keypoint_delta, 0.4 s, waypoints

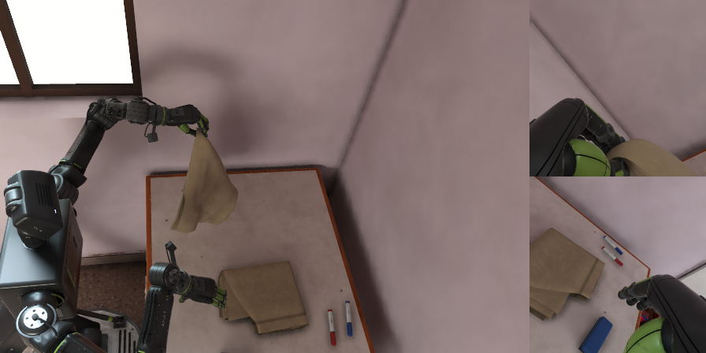R -20 1334 604, 0 100 0, 99 0 16, 96, tips 15 -12 123, 21 106 124, 4 106 125, -13 107 122, -28 104 102. L -64 1108 1072, 54 83 14, -80 56 -22, 1, tips 15 -37 125, 22 -52 126, 4 -53 127, -12 -47 122, -28 -49 109. Base. Camera 1673, 10 77 63, 99 -13 0

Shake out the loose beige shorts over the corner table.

R500500500500500500500500500t500500500 L501435492521487505512490502t506458477i496526487m501515492r500500500l500500500 B500500500
